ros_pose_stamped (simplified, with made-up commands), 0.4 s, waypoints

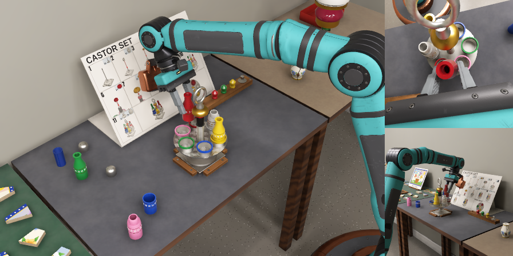R 610 399 163, -46 -16 -87, -34 94 0, 35. Camera -358 830 1009, 68 -31 -66, -43 -90 -2
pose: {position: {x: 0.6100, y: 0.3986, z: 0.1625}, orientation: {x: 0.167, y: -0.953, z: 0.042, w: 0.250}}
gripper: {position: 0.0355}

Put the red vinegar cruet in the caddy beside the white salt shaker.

pose: {position: {x: 0.6156, y: 0.3869, z: 0.1545}, orientation: {x: 0.164, y: -0.954, z: 0.042, w: 0.248}}
gripper: {position: 0.0286}
